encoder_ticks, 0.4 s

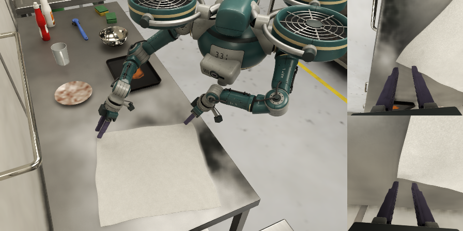R joints 22 51 -25 87 26 -76 65, 399 -433 36, 34 -38 -86, 74 67 0, 30. L joints 62 10 -99 104 65 -57 -11, 193 -107 36, -13 -44 -89, 96 -29 0, 30. Torso joints 629. Camera 1094 150 977, -67 -24 -70, -35 93 1
2295,2623,1760,3037,2346,1189,2788,30,2756,2159,922,3229,2788,1399,1922,30,629

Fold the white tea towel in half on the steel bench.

2290,2597,1748,2990,2321,1231,2791,30,2726,2150,902,3188,2764,1426,1904,30,629
